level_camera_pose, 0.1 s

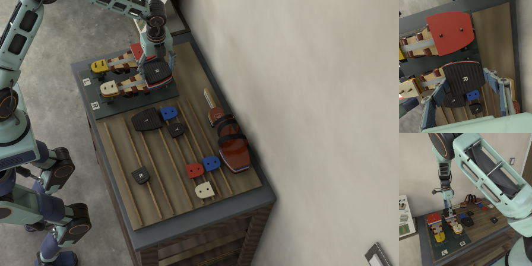R -82 1488 1203, 0 100 0, 92 0 38, 95. Base. Camera 1612, 4 84 54, 100 -5 0
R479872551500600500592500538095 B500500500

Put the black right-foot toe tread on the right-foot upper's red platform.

R479871551500600500592500538087
